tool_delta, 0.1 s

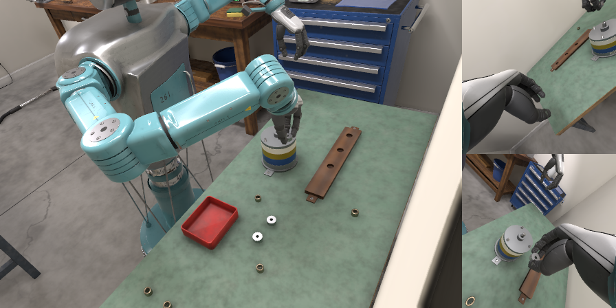R 66 464 581, 0 100 -1, 51 1 86, 14, tips 16 32 124, 24 61 126, 6 61 125. L 128 437 951, 0 100 0, -79 0 61, 27, tips 15 -26 125, 23 -68 126, 6 -68 126. Base. Camera 606, -9 65 75, 99 14 0

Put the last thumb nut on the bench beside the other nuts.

R495471507500501542486t502513496i499493498m500494498 L500500500500500500501t500500500i500500500m500500500 B500500500
